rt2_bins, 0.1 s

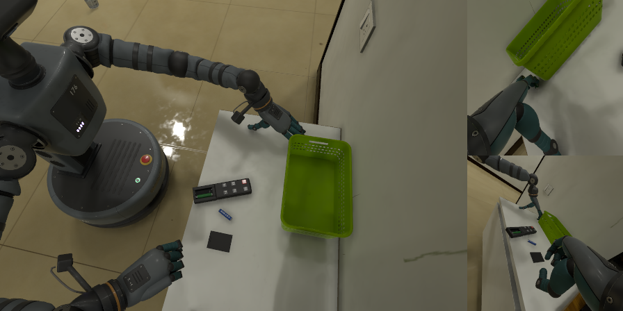R 451 -300 91, 22 26 -94, 60 72 34, 10, tips 18 29 106, 18 65 108, 6 43 74, -10 40 66, -21 39 60. L 637 117 0, -1 0 -100, -96 27 1, 96, tips 15 36 106, 22 -130 106, 3 -131 107, -13 -130 104, -31 -124 85. Camera 614 -331 714, -11 45 -88, 98 20 -2

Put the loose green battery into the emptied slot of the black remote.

0 128 128 128 128 128 128 227 128 128 128 128 128 128 128 128 128 128 128 128 128 128 128 126 128 128 128 128 128 0 128 128 128 128 128 128 128 128 128 128 128 128 128 128 128
